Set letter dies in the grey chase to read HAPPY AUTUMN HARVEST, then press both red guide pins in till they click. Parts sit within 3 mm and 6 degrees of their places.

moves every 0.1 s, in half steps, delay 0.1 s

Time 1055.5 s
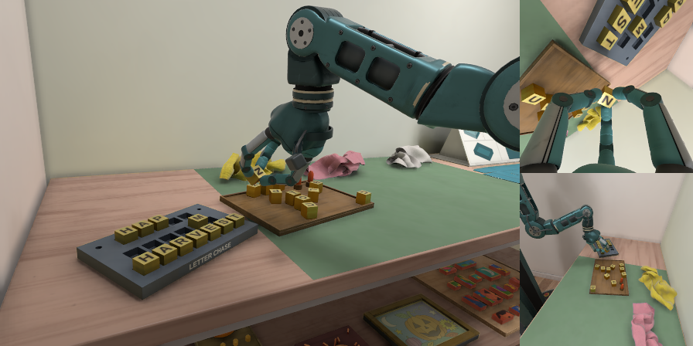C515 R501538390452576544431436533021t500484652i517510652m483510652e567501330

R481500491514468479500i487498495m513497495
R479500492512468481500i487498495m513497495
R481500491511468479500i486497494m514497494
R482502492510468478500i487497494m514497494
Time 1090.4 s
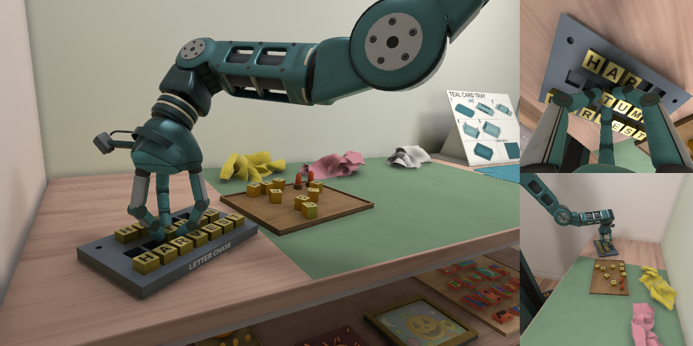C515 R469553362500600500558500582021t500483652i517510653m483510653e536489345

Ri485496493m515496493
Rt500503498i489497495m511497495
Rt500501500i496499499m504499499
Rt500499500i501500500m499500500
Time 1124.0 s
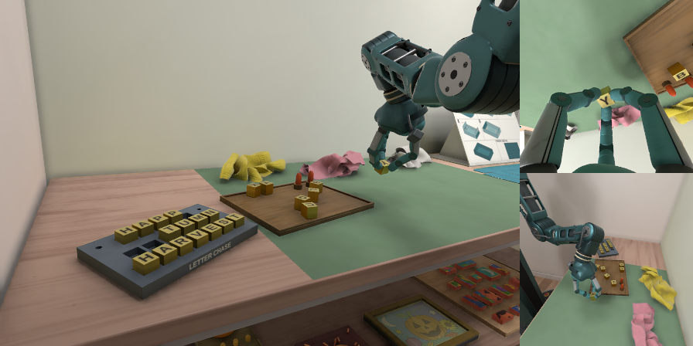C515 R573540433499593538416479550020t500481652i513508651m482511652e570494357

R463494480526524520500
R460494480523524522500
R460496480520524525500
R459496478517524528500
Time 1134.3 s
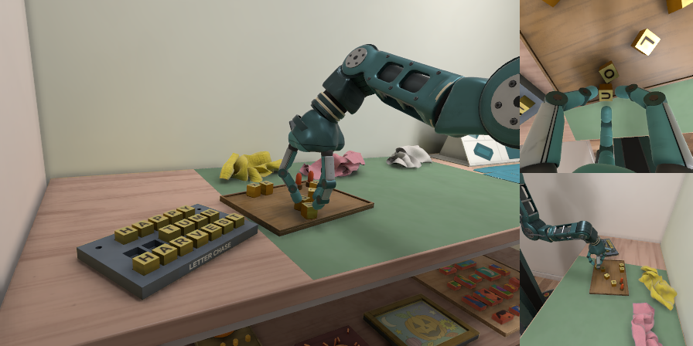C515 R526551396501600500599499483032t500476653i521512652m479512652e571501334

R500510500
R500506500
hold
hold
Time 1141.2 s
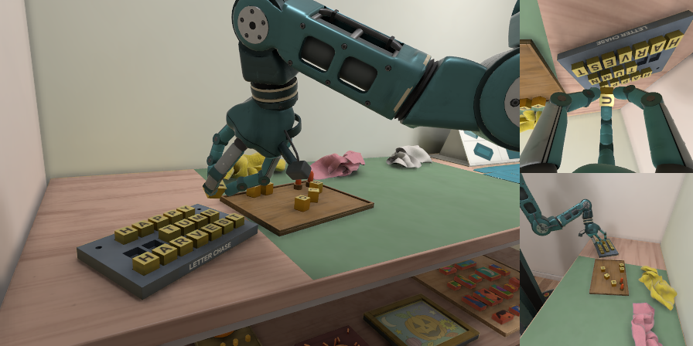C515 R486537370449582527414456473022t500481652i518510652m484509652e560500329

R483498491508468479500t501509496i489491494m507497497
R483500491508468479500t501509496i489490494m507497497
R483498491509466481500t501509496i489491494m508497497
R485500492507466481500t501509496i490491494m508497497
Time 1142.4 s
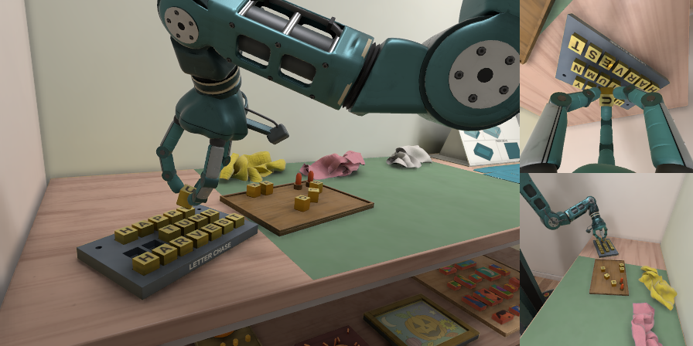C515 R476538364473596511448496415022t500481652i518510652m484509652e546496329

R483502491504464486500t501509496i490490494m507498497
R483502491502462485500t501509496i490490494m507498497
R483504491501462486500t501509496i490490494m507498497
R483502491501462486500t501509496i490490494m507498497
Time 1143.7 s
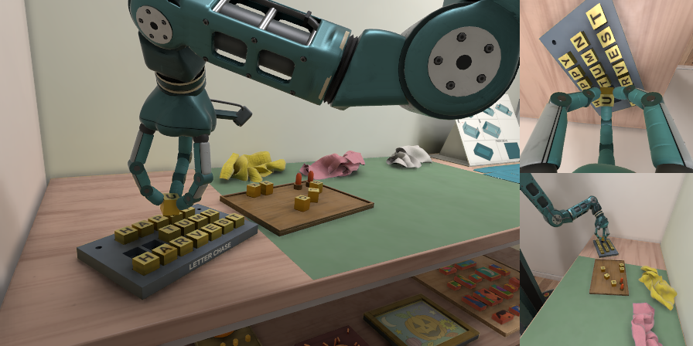C515 R471540361488599504496504400022t500481652i518510652m484509652e541494329

R488504492500470492500t501509496i490490494m507498497
R483506491499462490500t501509496i490490494m507498497
R485508492499462490500t501509496i490490494m507498497
R485508492500462492500t501509496i490490494m507498497
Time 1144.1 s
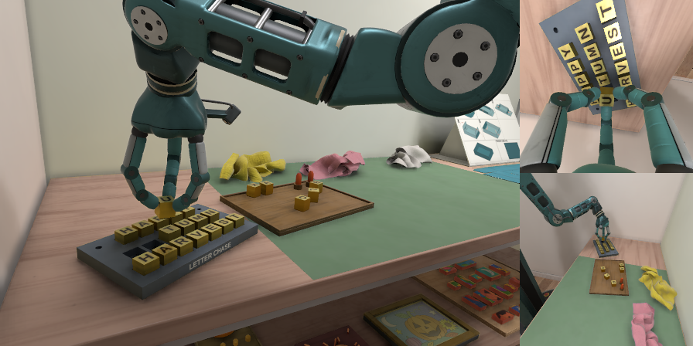C515 R469541359493600503513504401022t500481652i518510652m484509652e539493329

R486510491499464493500t501509496i490490494m507498497
R488512492497468494500t501509496i490490494m507498497
R490512495499476496500t501509496i490490494m507498497
R493514495500484497500t501509496i490490494m507498497
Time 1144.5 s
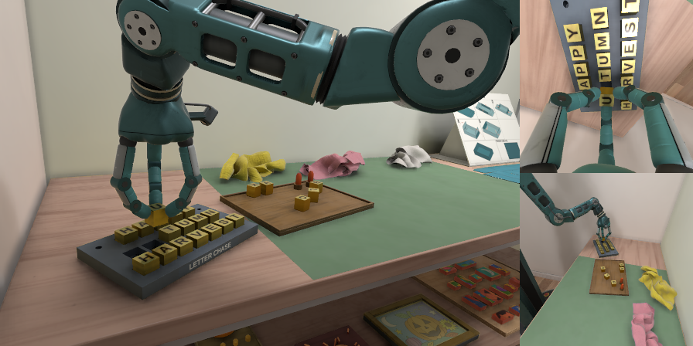C515 R466543357498600501538501407022t500481652i518510652m484509652e538493329

R494514497499492499500t501509496i490490494m507498497
R499510499499496499500t501509496i490490494m507498497
R500504500t501509496i490490494m507499497
Rt501509496i490490494m507499497
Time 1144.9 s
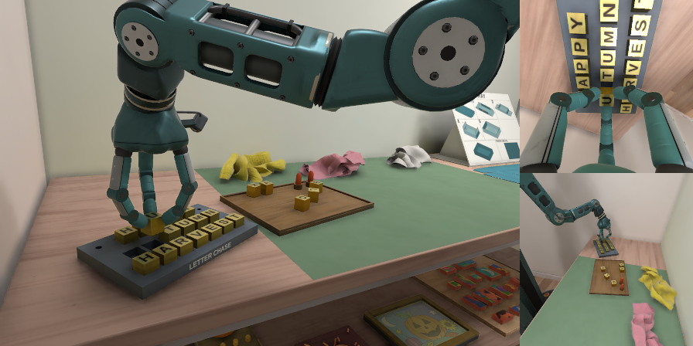C515 R465546357500600500545500411022t500481652i518510652m484509652e538492330

Rt501509496i490490494m507499497
R500500500t501509496i490490494m507499497
Rt501509496i490490494m507499497
Rt501509496i490490494m507499497
R500506500t501509496i490490494m507499498
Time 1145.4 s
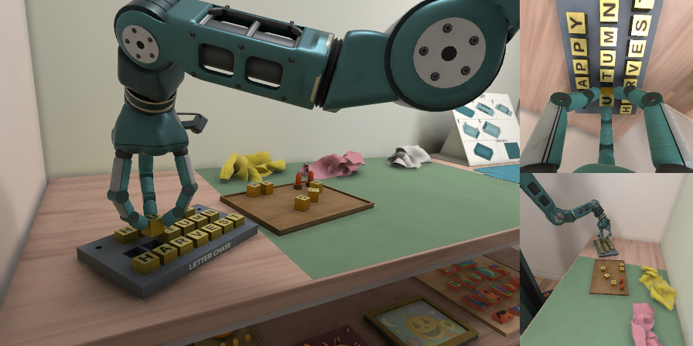C515 R465546357500600500545500411022t500481652i518510652m483510652e538493329

R501512501t501509496i490490494m507499498
R501516501t501509496i490490494m507499498
R500516500t501509496i490490494m508499497
R500514500t501509496i490490494m508499497
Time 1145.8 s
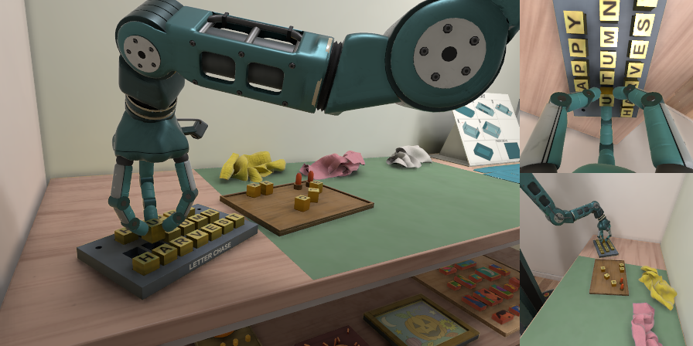C515 R465549357500600500545500411022t500481652i518510652m483510652e538493330

R500510500t501509496i490490494m507499497
R500508500t501509496i490490494m507499497
R500508500t501509496i490490494m507499497
R500508500t501509496i490490494m507499497
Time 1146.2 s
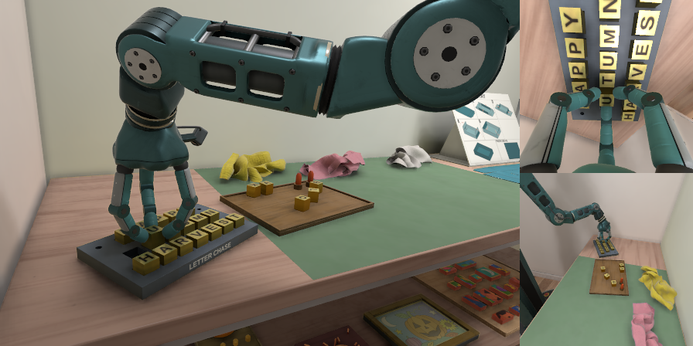C515 R465551357500600500545500411022t500481652i518510652m483510652e538493330

R500510500t501509496i490489494m507499497
R500508500t501509496i490489494m507499497
R500506500t501509496i490489494m507499498
Rt501509496i490489494m507499498
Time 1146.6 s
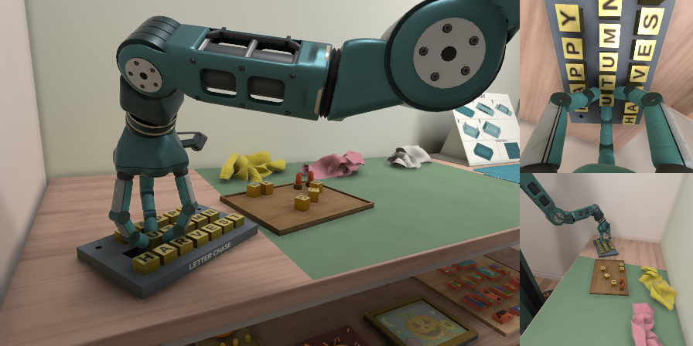C515 R465553357500600500545500411022t500481652i518510652m483510652e538493330

Rt501509496i490489494m507499498
Rt501509496i490489494m507499497
Rt501509496i490489494m508499497
Rt501507497i493492496m506499498
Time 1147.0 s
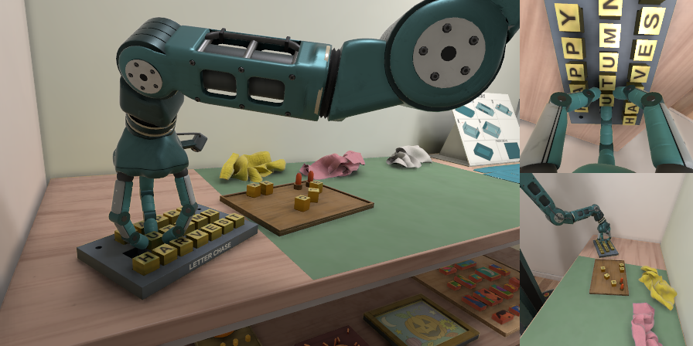C515 R465553357500600500545500411022t500481652i518510652m483510652e538493330

Rt500502499i497497499m502500500
Rt500499500i501500500m499500500
Rt500499500i501501500m499501500
Rt500498500i502501500m498501500
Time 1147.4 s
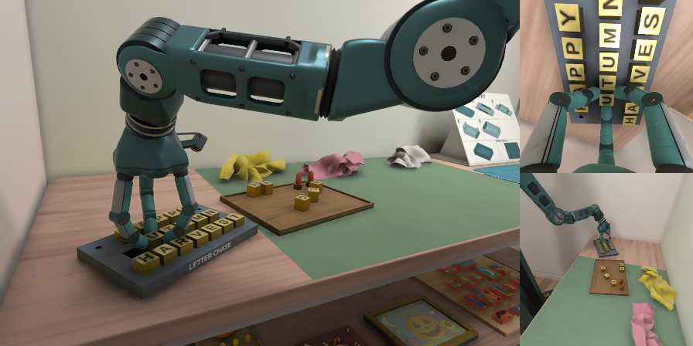C515 R465553357500600500545500411025t500480652i519511652m483510652e538493330

hold
hold
hold
R500498500i501501500
R501482501
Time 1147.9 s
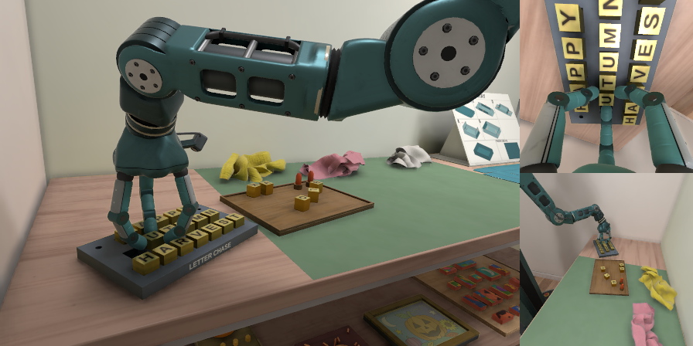C515 R465553357500600500545500411028t500478652i520511652m481511652e538493330

R504464504500502500500t500499500i502501500m499501500
R516452526500508500500t500498500i501500500
R528450552500514500500m498501500
R541460579500520500500
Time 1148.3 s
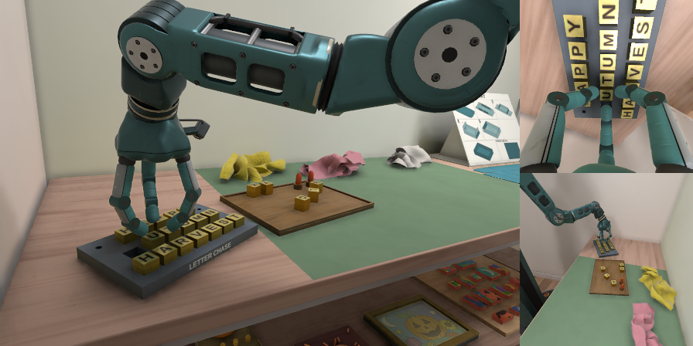C515 R466547359500600500543500410030t500477652i521512652m480511652e538493330

R550474595500524500500t500499500
R556488603500526500500
R557494605500526500500
R556498603501526499500
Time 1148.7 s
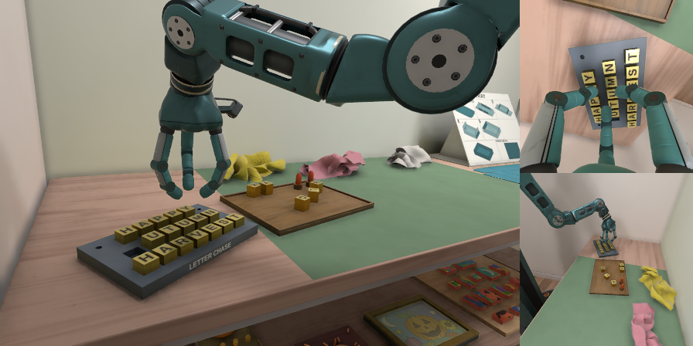C515 R476541377499600500528500404032t500476652i521512652m479512652e542493336

R553498603501526499500
R553502603501526499500
R554504605500524500500
R554508602500524500500
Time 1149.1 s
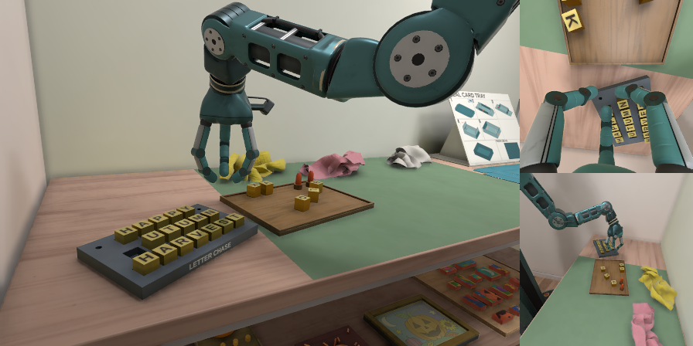C515 R487541399500600500510500400032t500476652i521512652m479512652e543492345

R550514595501524499500
R541522579501520499500
R531526558503516500500
R518526532
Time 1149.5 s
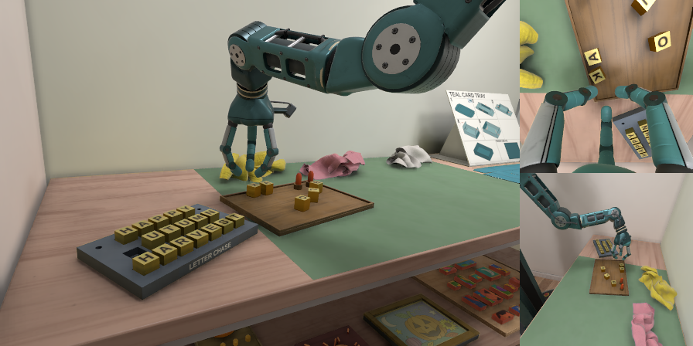C515 R497544418500600500493500400032t500476653i521512652m479512652e543489354

R508522515
R503514503
R500506500500502500500
hold
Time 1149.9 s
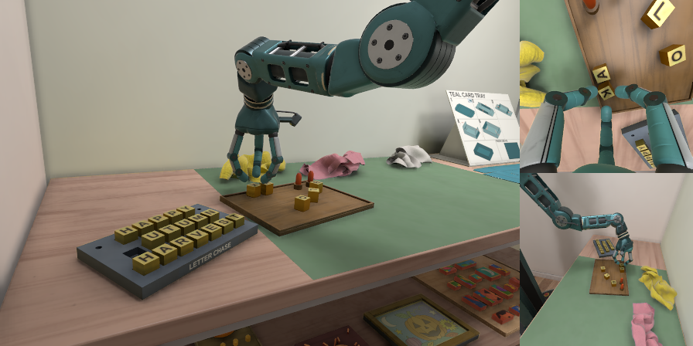C515 R500548423500600500490500401032t500476653i521512652m479512652e543488357

R500500500500500500500
R500500500
hold
R500502500
R500508500
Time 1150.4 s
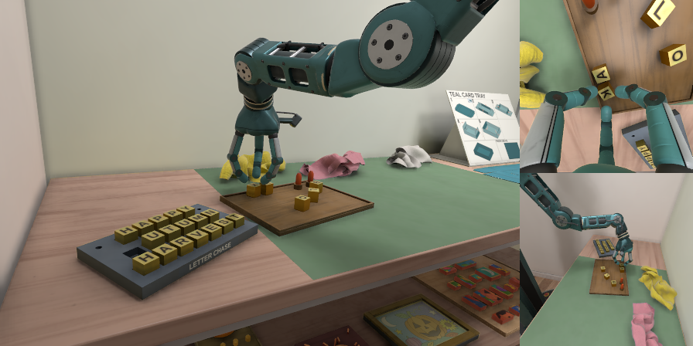C515 R500549423500600500489500401032t500476653i521512652m479512652e543488357

R500512500500498500500
R497516500
R499518499
R500514500
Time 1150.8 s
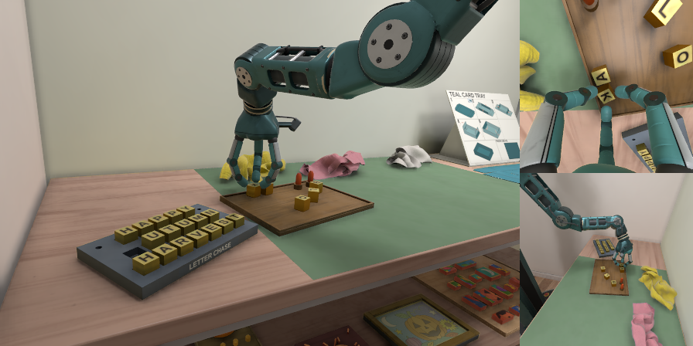C515 R500551422500600500490500401032t500476653i521512652m479512652e543488357

R500510500
R500506500
hold
hold
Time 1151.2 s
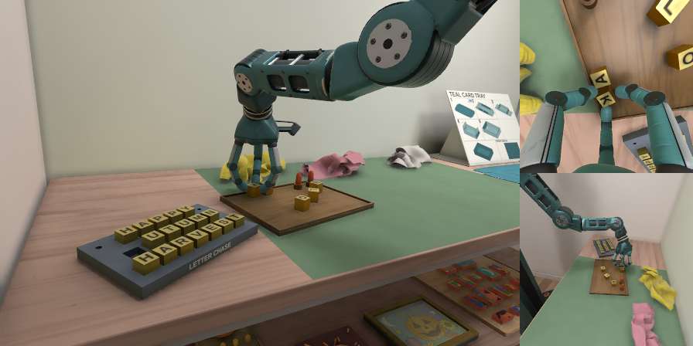C515 R500553422500600500490500401032t500476653i521512652m479512652e543487357

Rt500503500i498499500m502499500
Rt500505500i497498500m504498500
Rt500505500
Rt500505500i496498500m504497500
Rt500500499m500500499
Rt500499499i496498500m500500499
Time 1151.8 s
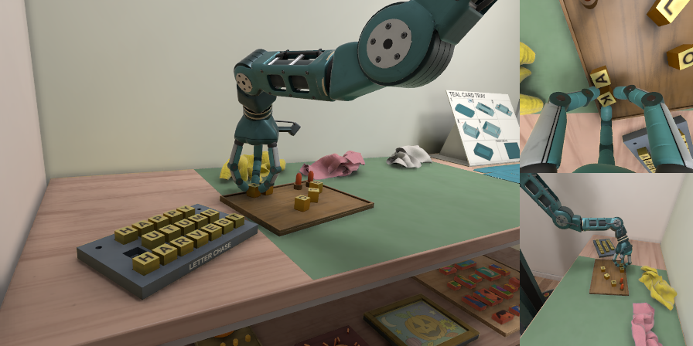C515 R500553422500600500490500401025t500480653i518510652m481511653e543487357

Ri496498500
Ri496498500
Rt500502499i499499499m502499499
Rt500505498i495497497m506496497
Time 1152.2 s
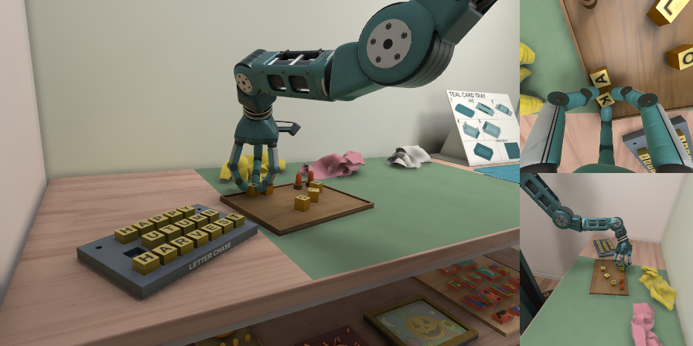C515 R500553422500600500490500401024t500478652i514508652m481511652e543487357

Rt500506498i494497496m508495497
hold
hold
R499498499t500505498m507496497
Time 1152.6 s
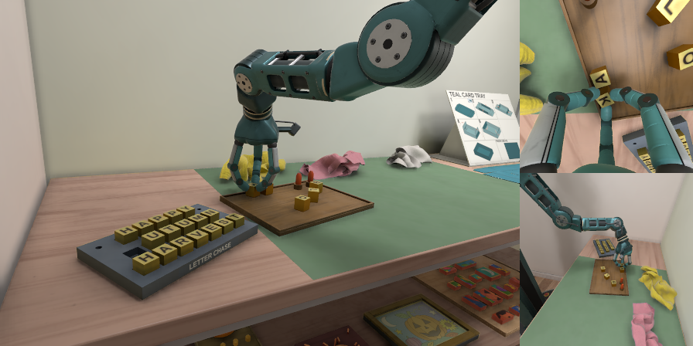C515 R500553422500600500490500401020t500480652i513507651m482510652e543487357

R497496497
R492496491t500506498
R487496485
R484498482i495497498m508496497
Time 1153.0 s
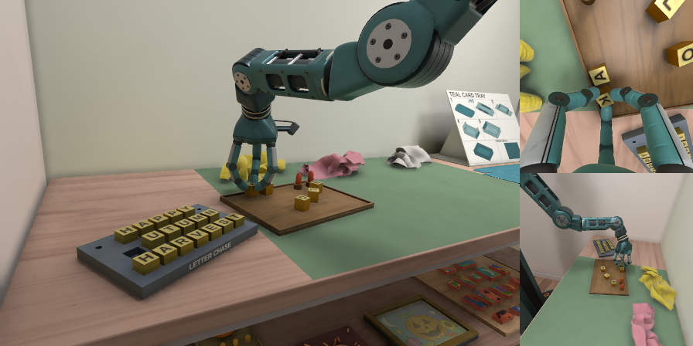C515 R498553421500600500490500400020t500480652i513507651m482510652e543487357

R484500482m508495496
R489502488t500507497i494496497m509495496
R495502494t500508497i493496496m510494495
R497502500
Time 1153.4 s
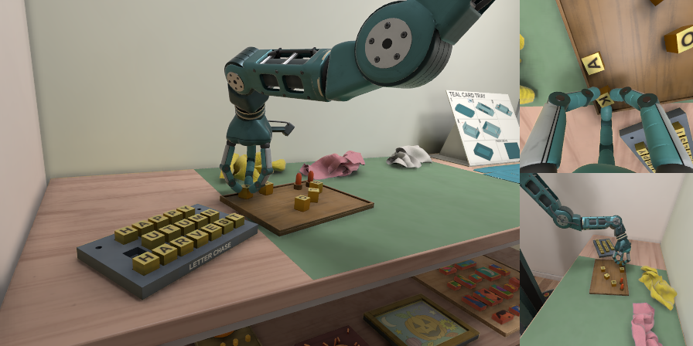C515 R496553418500600500490500401020t500480652i513507651m482510652e542488355

hold
hold
hold
Rt500504499i497498499m505497498
Rt500500499i499500500m501500500
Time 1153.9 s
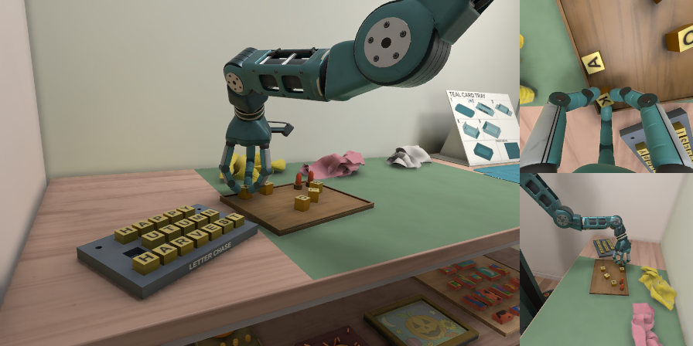C515 R495553418500600500490500401020t500480652i513507651m483510652e541487355

Rt500499500i501500500m499500500
Rt500498500i501501500m499501500
Ri502501500m499501500
hold
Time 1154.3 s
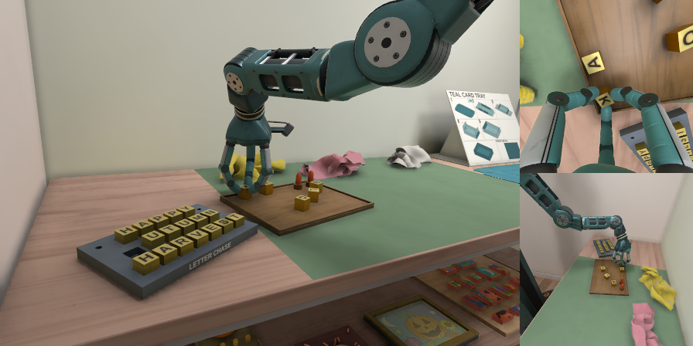C515 R496553418500600500490500401023t500478652i514508651m481511652e541487355

hold
hold
R501492499
R501476499
R508468506500494500500t500499500i501501500m499501500
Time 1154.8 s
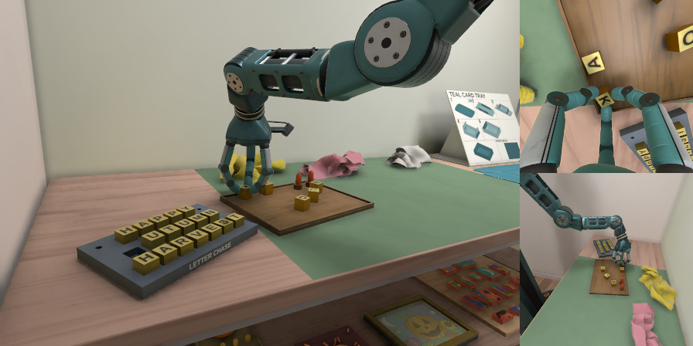C515 R496553418500600500490500401025t500478652i515509651m480511652e541488355

R522476518500482500500i504502500
R533488527500472500500i505503501
R538496533500466500500t500499500
R535498533500468500500t500499500i503502501
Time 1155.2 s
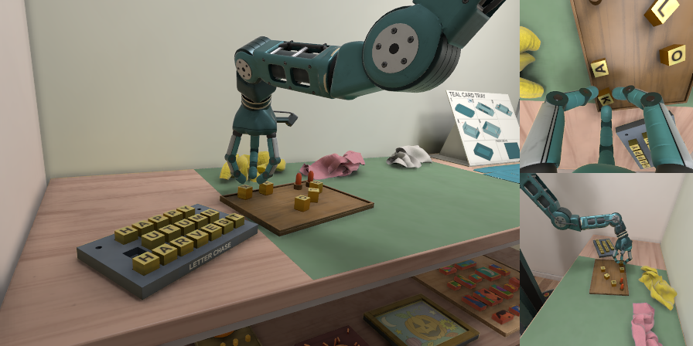C515 R499548421500600500501500400028t500477652i518510652m480512652e545489355

R531502526500474500500
R522502518500482500500
R512502511500488500500
R505502506
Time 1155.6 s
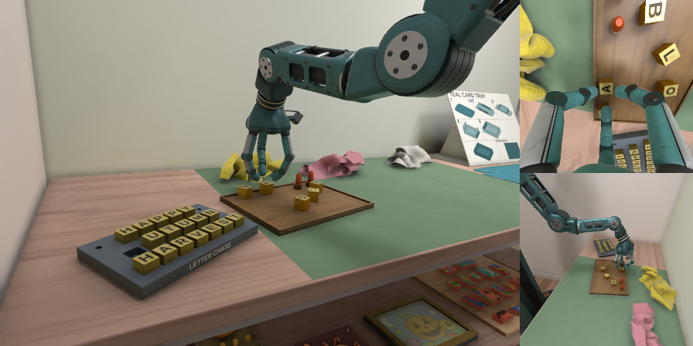C515 R506548427500600500520500402031t500476652i521512652m479512652e549490357

R504504504500496500500
hold
hold
hold
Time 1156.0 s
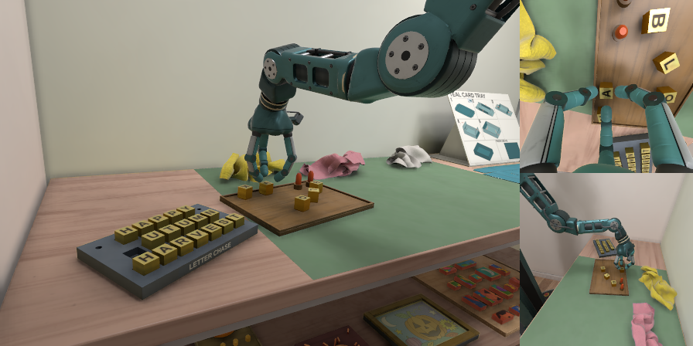C515 R507549428500600500524500403031t500476652i521512652m479512652e550490357

R503506500
R504512502
R504518502
R501518501
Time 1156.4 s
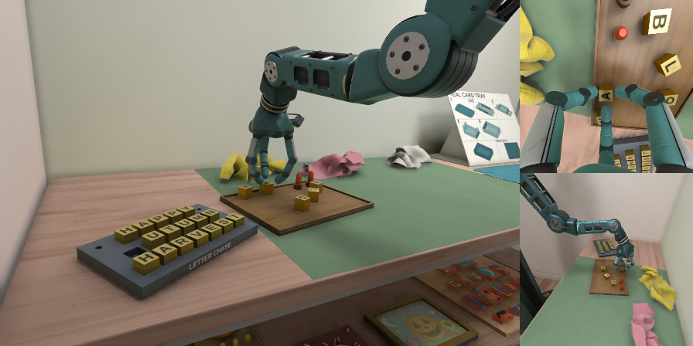C515 R507550428500600500524500403031t500476652i521512652m479512652e550490357

R500516500
R500510500
hold
R500502500
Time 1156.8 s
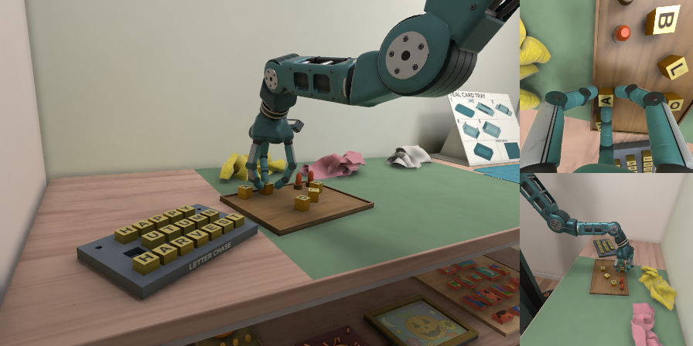C515 R507553428500600500523500403031t500476652i521512652m479512652e550490358

Rt500502500i498499500m502499500
Rt500505500i496497500m504498500
hold
Rt500505500i495497500m504497500
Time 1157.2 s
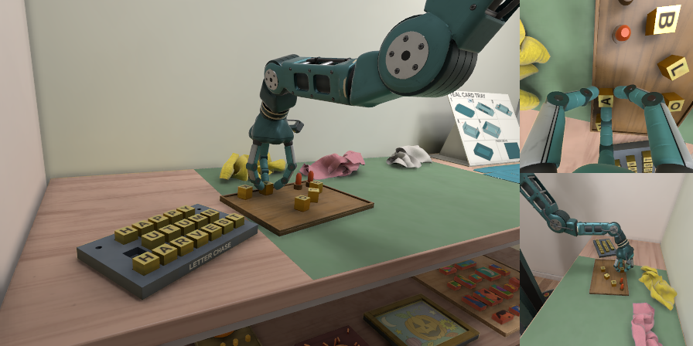C515 R507553428500600500523500403027t500478652i519511653m481511653e550490358

Rt500501499i498499499m502499499
Rt500504498i494497497m506496497
Rt500508496i490494494m510494494
Rt500509496i489494494m511493494
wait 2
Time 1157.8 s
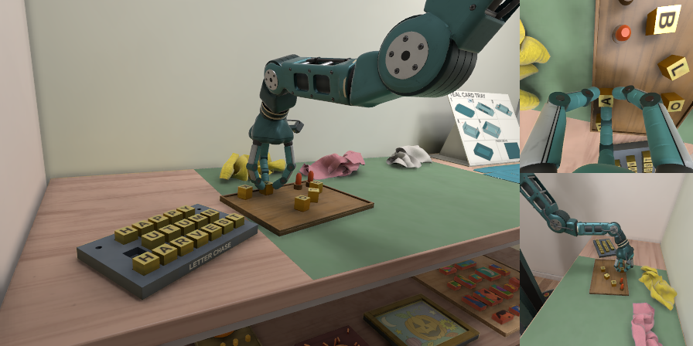C515 R507553428500600500523500403023t500480652i517510652m483510652e550490358

R500482500
R499462499
R492442485
R480434466500498500500
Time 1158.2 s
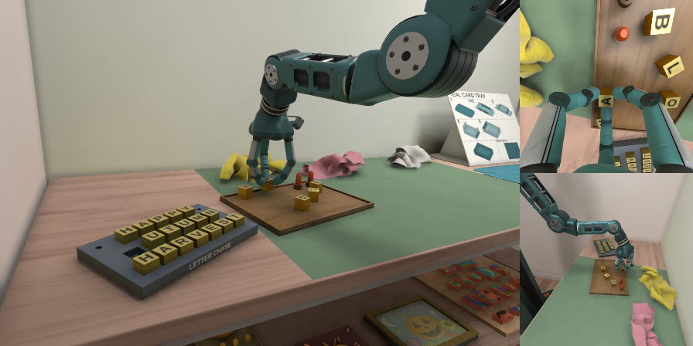C515 R507550428500600500523500403023t500480652i517510652m483510652e550490357

R465444440500494500500
R452462417500492500500
R444478405499492499500
R441488402499492499500
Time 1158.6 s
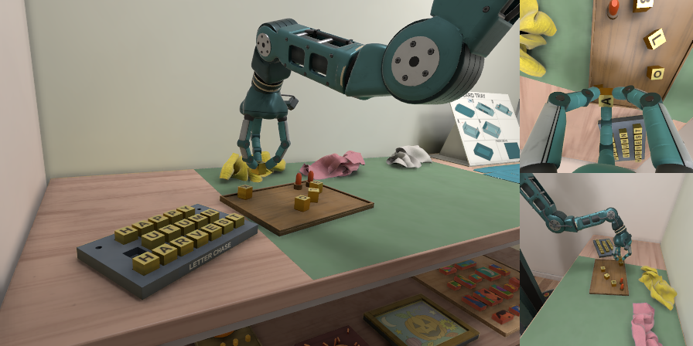C515 R501539417500600501527501404023t500480652i517510652m483510652e550492351

R440494403500492500500
R443500404500492500500
R443500404499492501500
R443500404497492500500
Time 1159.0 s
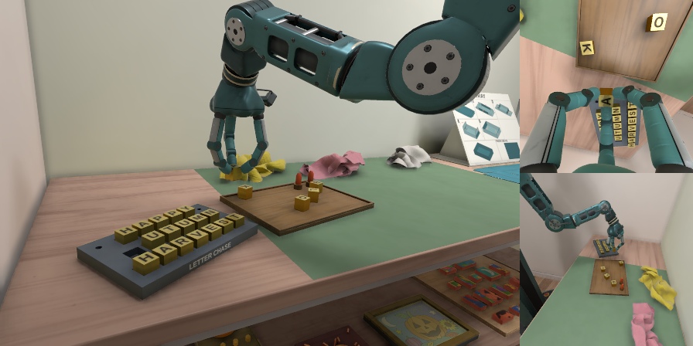C515 R488537397500600501532501405023t500480652i517510652m483510652e547494343

R441498402497492500500
R441500402500492500500
R443502404500492500500
R444506405500492500500
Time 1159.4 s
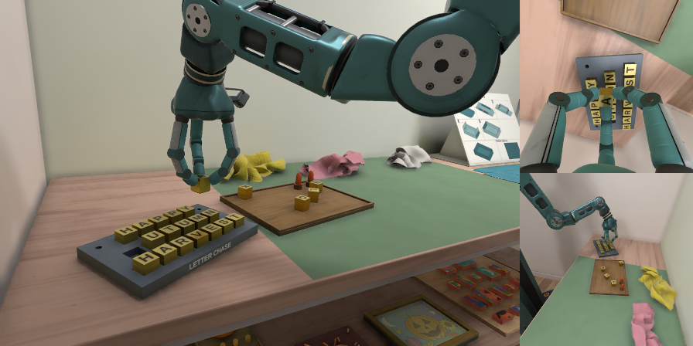C515 R477537377500600501538501407023t500480652i517510652m483510652e543494336

R444512408499492501500
R448518415499492501500
R458526433499494501500
R473530452i490493495m509494495
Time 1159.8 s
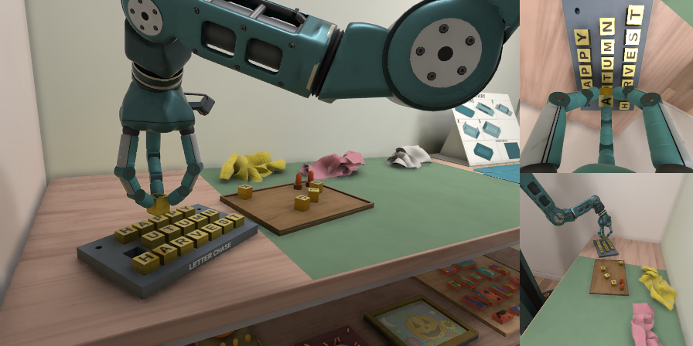C515 R465540358500600501543501410023t500480652i517510652m483510652e537492330

R487528474500498500500
R493518490
R499512499
R500506500499500501500
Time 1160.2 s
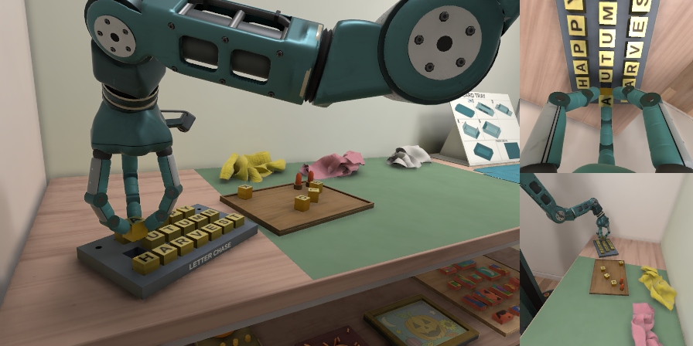C515 R461545351500600501544501410023t500480652i517510652m483510652e535491327

Ri491493495m509494496
Ri491493495m509494496
Ri491493495m509494496
Ri491493495m509493495
